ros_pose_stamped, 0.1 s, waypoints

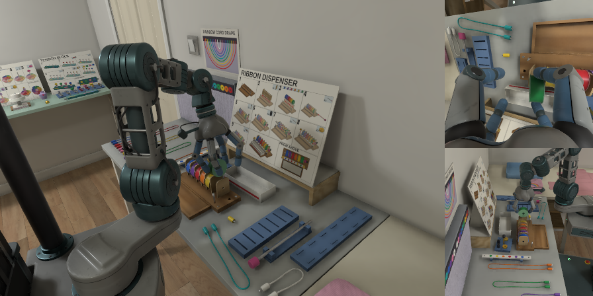R 439 181 140, 7 -30 -95, 55 81 -21, 83, tips 0 -50 157, 51 0 157, 0 52 158, -48 0 158. Base. Camera 157 -544 605, 33 82 -46, 91 -41 -9
pose: {position: {x: 0.4390, y: 0.1813, z: 0.1402}, orientation: {x: 0.278, y: 0.948, z: -0.135, w: 0.077}}
gripper: {position: 0.0827}
thumb: {thumb_x: 0.0000, thumb_y: -0.0499, thumb_z: 0.1575}
index: {index_x: 0.0512, index_y: 0.0000, index_z: 0.1572}
middle: {middle_x: 0.0000, middle_y: 0.0518, middle_z: 0.1577}
ring: {ring_x: -0.0483, ring_y: 0.0000, ring_z: 0.1575}
base: {forward: 0.0000, left: 0.0000, turn_left: 0.000}

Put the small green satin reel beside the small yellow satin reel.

pose: {position: {x: 0.4381, y: 0.1812, z: 0.1352}, orientation: {x: 0.278, y: 0.946, z: -0.146, w: 0.084}}
gripper: {position: 0.0805}
thumb: {thumb_x: 0.0000, thumb_y: -0.0501, thumb_z: 0.1575}
index: {index_x: 0.0492, index_y: 0.0000, index_z: 0.1577}
middle: {middle_x: 0.0000, middle_y: 0.0492, middle_z: 0.1574}
ring: {ring_x: -0.0476, ring_y: 0.0000, ring_z: 0.1575}
base: {forward: 0.0002, left: 0.0000, turn_left: 0.000}
